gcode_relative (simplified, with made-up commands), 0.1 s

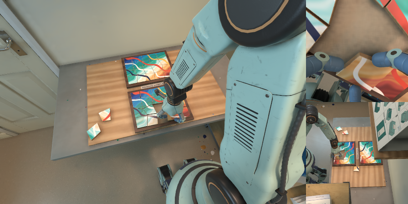R 294 44 43, 0 -1 -100, 9 -100 1, 46, tips 0 -28 135, 30 13 137, -30 14 137. Base. Camera 37 195 685, 47 -11 -87, -23 -97 0

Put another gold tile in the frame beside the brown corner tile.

G91 G1 X-0.5 Y-0.2 Z-2.7 A0.0 B0.0 C0.0 S31.8
